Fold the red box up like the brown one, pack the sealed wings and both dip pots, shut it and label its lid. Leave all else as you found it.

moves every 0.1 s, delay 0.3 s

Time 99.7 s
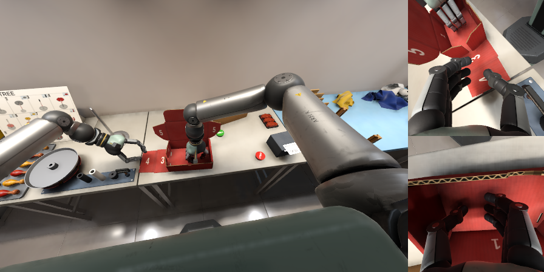C551 R492660342500600500400501492030t500475645i523524647m500523647r477523647e556554333 L424641336571570502459544420022t500522645i523483647m500482647r477484647e366572263 E491552

L491504502515516507500t500487495i500507498m500506498r500507498
L492509504514516507500t500499500i500500501m500500501r500499500
Rr500500501 L494514506512516508500t500499500i500501500m500501500r500500499
L495517507511516508500t500504503i500497501m500497501r500496501
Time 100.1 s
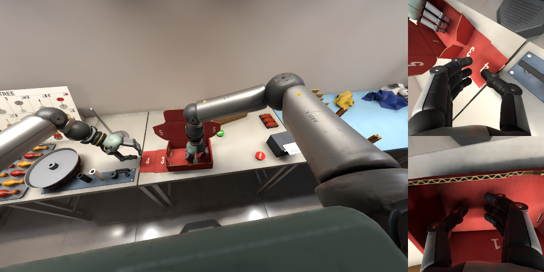C551 R492660342501600500400501492030t500475645i523524647m500523647r477523647e556554333 L419641336563577504437554444015t500518644i523485646m500485646r477486647e364569261 E491552

Ri500502502 L496516506509515507500t500503502
L496513505508513506500
L497511504506510505500
Rt500501500r500501500 L499508503504507503500
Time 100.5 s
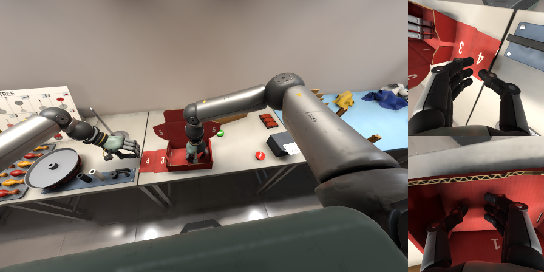C551 R492660342500600500400501492030t500475645i523524647m500523647r477523647e556554333 L416647338555583504421554472010t500514643i523487646m500487646r477487646e365569264 E491552

Ri500503501 L500504502503504502500
hold
hold
hold
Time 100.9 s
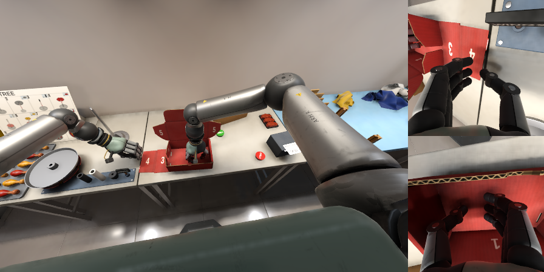C551 R492660342500600500400500492031t500475645i523523647m500523647r477522647e556554332 L414652340550586504414550490014t500516645i523485647m500485646r477485646e367570267 E491552

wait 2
L501500501
Rt500502500m500501500r500502500
hold
Ri500502501
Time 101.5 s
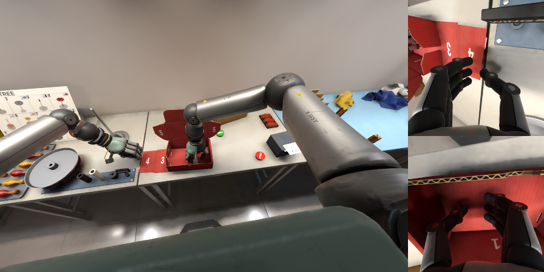C551 R492660342500600500400500492031t500475645i523523647m500523647r477523647e556554332 L414653340550587505414550492014t500516645i523485647m500485646r477485646e367570267 E491552

hold
L501500500
L500507501
R502510499 L499516503500501500500
L500518503
L502516502
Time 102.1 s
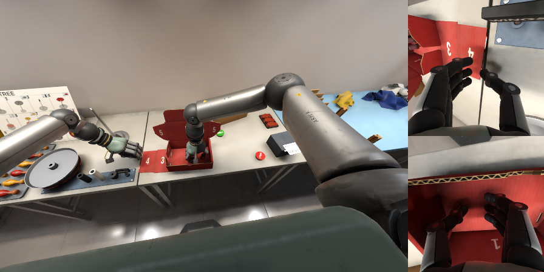C551 R492660342500600500400500492031t500475645i523523647m500524646r477523646e556554332 L414653341550587505414550492014t500516645i523485647m500485646r477485646e367570267 E491552

Rr500500501 L502510500
Rm500500501
L501502499
Lt500503501
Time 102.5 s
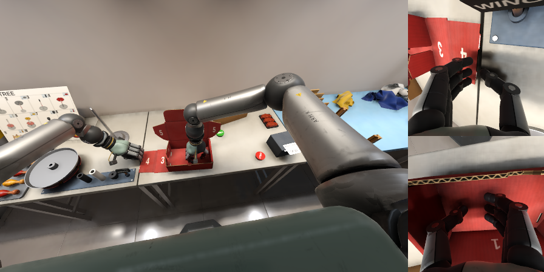C551 R492660342500600500400500492031t500475645i523523647m500524646r477524646e556554332 L414660342550587504414550493012t500515644i523485647m500485646r477485646e369573269 E491552

Rt500503500 Lt500502501i500501500m500501500r500501500
Lt500498501i500504500m500504500r500504500
Ri500501501 Li500505500m500505500r500505500
Lt500498501i500505500m500505500r500505500
Rm500499500 Lt500497501i500505500m500505500r500505500
Lt500497501i500505500m500505500r500505500
